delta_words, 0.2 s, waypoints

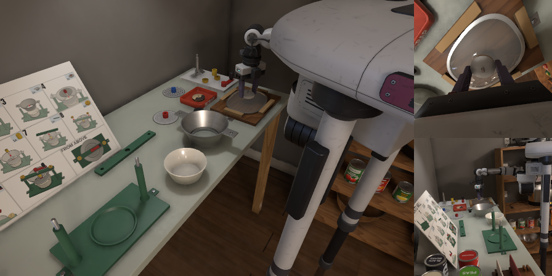R 166 503 960, 0 100 0, 87 0 50, 53. Base. Camera 1360, 0 61 79, 100 -1 0

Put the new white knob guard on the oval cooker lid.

R right 0 tipaway 0 open 11 B500500500
